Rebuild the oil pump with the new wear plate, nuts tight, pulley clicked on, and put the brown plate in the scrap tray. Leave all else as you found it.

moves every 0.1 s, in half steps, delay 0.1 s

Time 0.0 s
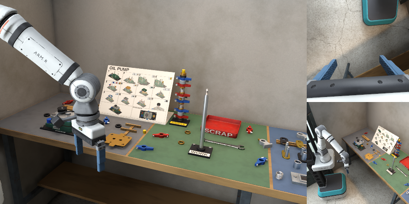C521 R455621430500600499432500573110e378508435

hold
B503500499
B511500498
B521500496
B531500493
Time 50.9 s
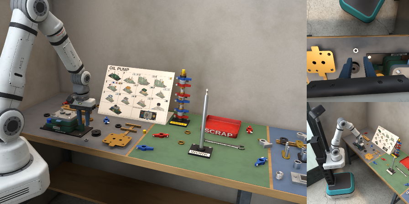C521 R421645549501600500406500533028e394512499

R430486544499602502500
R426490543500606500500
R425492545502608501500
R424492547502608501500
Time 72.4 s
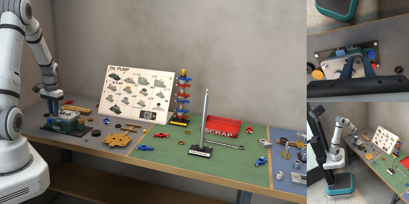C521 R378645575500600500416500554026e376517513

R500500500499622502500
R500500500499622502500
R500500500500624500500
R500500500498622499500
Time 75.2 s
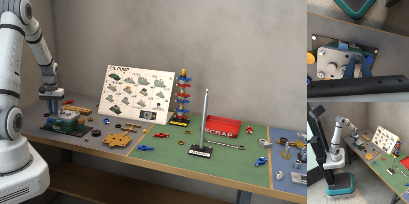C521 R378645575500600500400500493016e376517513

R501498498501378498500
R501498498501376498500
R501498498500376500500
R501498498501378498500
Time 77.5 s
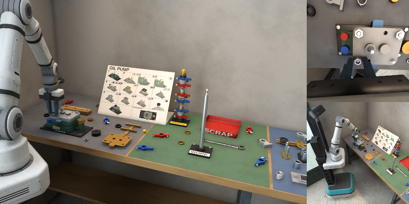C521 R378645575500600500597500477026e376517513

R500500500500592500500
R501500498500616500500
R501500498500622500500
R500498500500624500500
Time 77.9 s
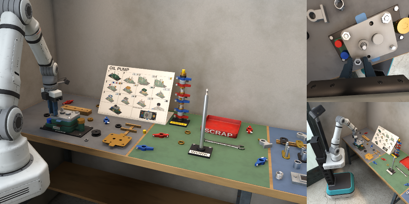C521 R378645575500600500572500430026e376516513

R500500500500622500500
R500500500499622502500
R500500500499622502500
R500500500500624500500
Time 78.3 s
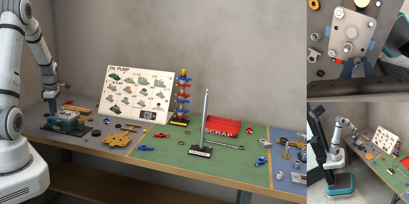C521 R378645575500600500493500400026e376516513

R500500500498622499500
R498500499497622500500
R500500500499622502500
R500500500500624500500
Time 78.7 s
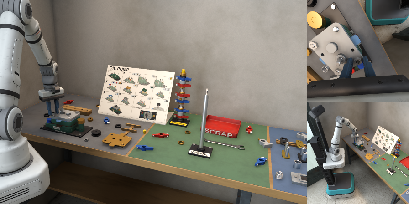C521 R378645575500600500419500441026e376517513

R500498500500622500500
R500498500500622500500
R500500500500622500500
R500500500500622500500
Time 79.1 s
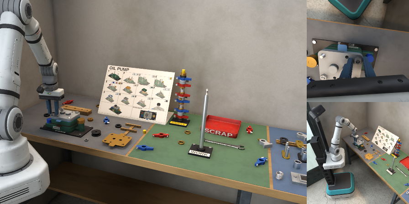C521 R378645575500600500403500524026e376516513

R500500500499622502500
R500500500499624502500
R500500500500624500500
R500500500500622500500
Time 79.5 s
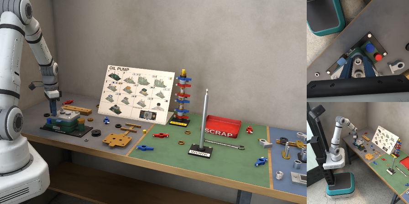C521 R378645575500600500457500590026e376517513

R498498499500622500500
R501500498499622502500
R500500500500614500500
R500500500500574500500
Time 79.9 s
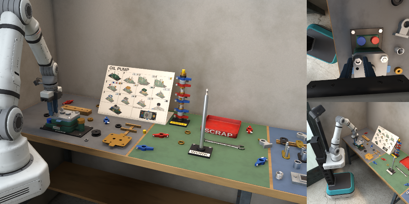C521 R378645575500600500541500591026e376516513

R500498500500530500500
hold
R500500500
R500500500500500500474
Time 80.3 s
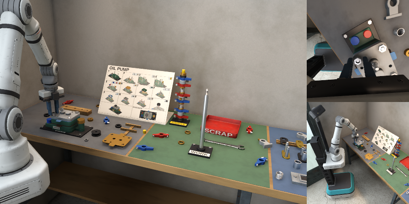C521 R378645575500600500569500573026e376516513

hold
R500500500
hold
R500500500500492500500
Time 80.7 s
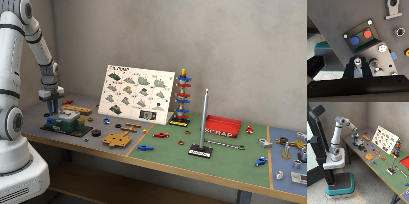C521 R378645575500600500569500573016e376516513

R500500500500452500500
R500500500500410500500
R500500500500386500500
R500500500500382500500
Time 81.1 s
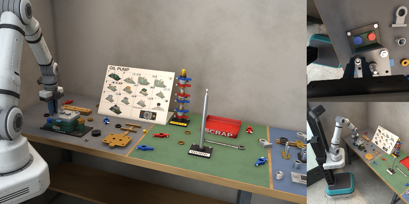C521 R378645575500600500542500591016e376516513

R500500500500382500500
R500500500501382498500
R498500499503380500500
R498500499502380501500
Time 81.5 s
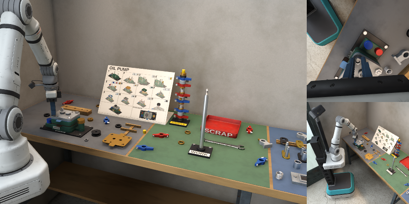C521 R378645575500600500461500592016e376517513

R498500499500382500500
R500500497500382500500
R500500497500382500500
R501500498500380500500
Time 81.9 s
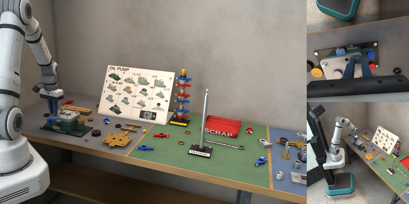C521 R378645576500600500405500532016e376516513

R501500498500380500500
R501500498500382500500
R501500498500382500500
R501500498501382498500
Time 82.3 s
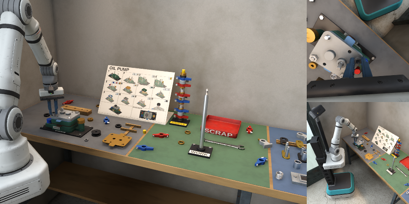C521 R378645575500600500413500450016e376516513

R501500498501380498500
R501500498502380501500
R501500498502382501500
R501500498501382498500
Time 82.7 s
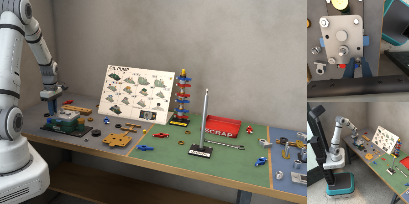C521 R378645575500600500481500402016e376516513

R503500500501382498500
R503500500503388500500
R500496500500428500500
R500494500500472500500
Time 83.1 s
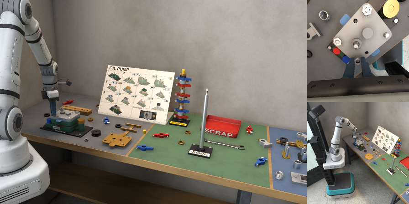C521 R378645575500600500559500419016e376516513

hold
R500498500500500500500
hold
R500500500
R500498500
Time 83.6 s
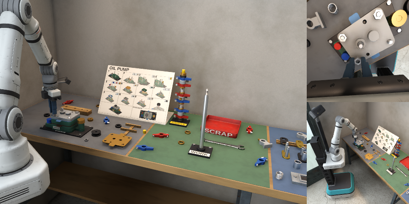C521 R378644575500600500569500427016e376516512

R500484500
R503470500
R508464499500508500500
R520466499500520500500
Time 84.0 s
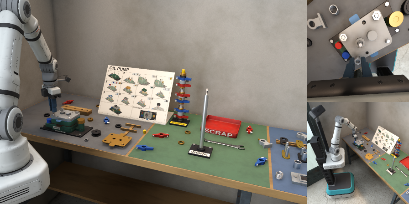C521 R378640575500600500568500427016e376515510

R539478500500542500500
R560490501500562500500
R580496500500584500500
R593498499500598500500
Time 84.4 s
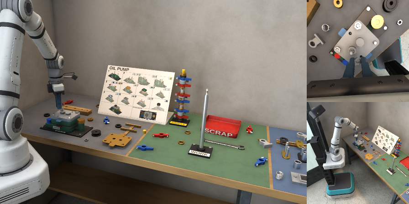C521 R388636575500600500539500408016e379513507

R599500498498604499500
R602506498498606499500
R602516501498606499500
R600526499500606500500
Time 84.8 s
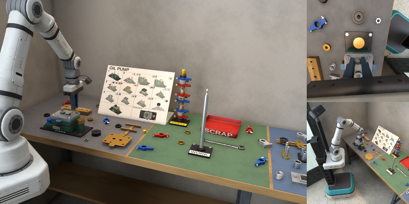C521 R408637575500600500466500406016e387515508

R600536499500606500500
R600544499500606500500
R600552499498604499500
R595554500498600499500
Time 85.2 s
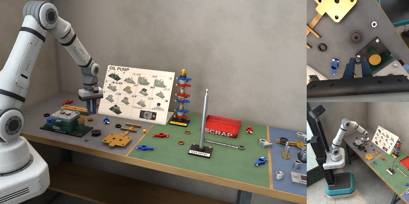C521 R429645575499600500411499455016e398520513

R583550500500590497500
R569544499501574498500
R544544499501548498500
R524548500500528500500
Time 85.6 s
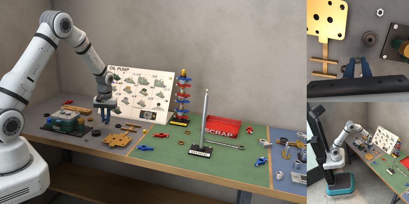C521 R445655574500600500401500513016e409528519

R510550500
R503546500
R500536500
R498528499
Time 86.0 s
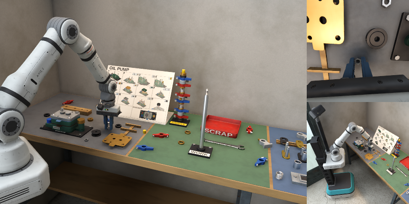C521 R447665574500600500402500520016e414534524

R500516500
R500506500
hold
hold
R500504500500500500512
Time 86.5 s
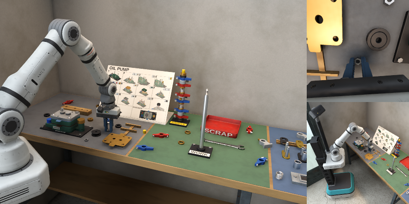C521 R447668574500600500402500520016e415536525

hold
hold
hold
R503492500
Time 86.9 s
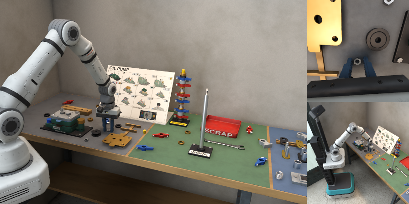C521 R447668575500600500402500520028e415536525

R501474498
R500454500500502500500
R497442500
R487446508500514500500
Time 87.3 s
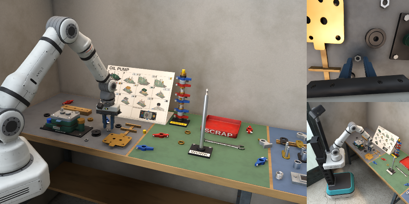C521 R447661574500600500402500521028e414533523

R471460517500530500500
R451468529500552500500
R431466542500572500500
R418462548500588500500
